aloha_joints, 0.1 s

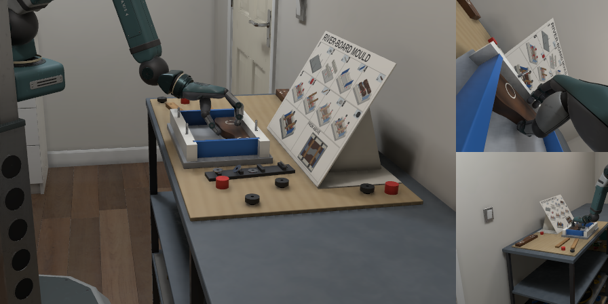R joints 76 42 117 -47 -18, 213 -599 924, -5 -55 -83, 44 -76 48, 40, tips 15 19 124, 21 73 125, 4 73 125. Torso joints 655. Base. Camera -1071 -1477 1405, 78 53 -34, 57 -82 2
[1.327, 0.732, 2.046, -0.821, -0.312, 0.41, 0.015, 0.019, 0.124, 0.021, 0.073, 0.125, 0.004, 0.073, 0.125, 0.655, 0.000, 0.000, 0.000]

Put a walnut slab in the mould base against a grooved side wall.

[1.327, 0.722, 2.053, -0.818, -0.312, 0.43, 0.016, 0.017, 0.125, 0.021, 0.073, 0.125, 0.004, 0.074, 0.125, 0.655, 0.000, 0.000, 0.000]
